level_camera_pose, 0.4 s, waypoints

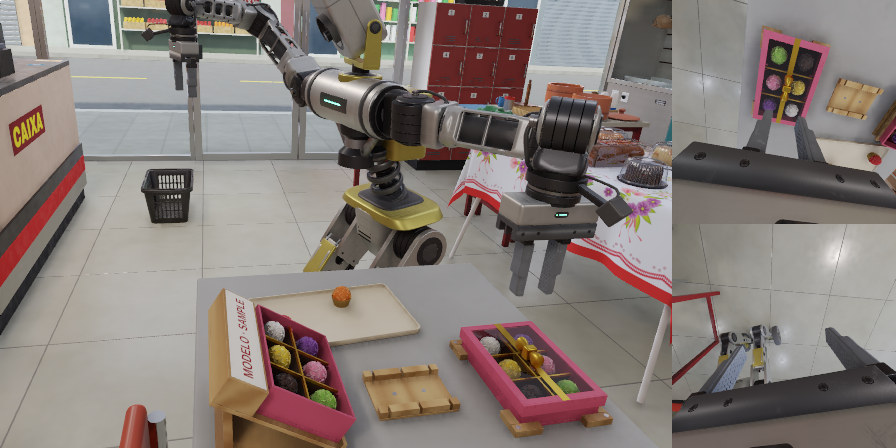R -385 213 1414, 0 100 0, -51 0 86, 110. L 275 317 607, -1 100 0, -97 -1 -23, 32. Camera 455, 2 38 93, 100 -6 0
R404553603500600500449500586110 L569579402499600500403499477032

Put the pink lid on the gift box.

done
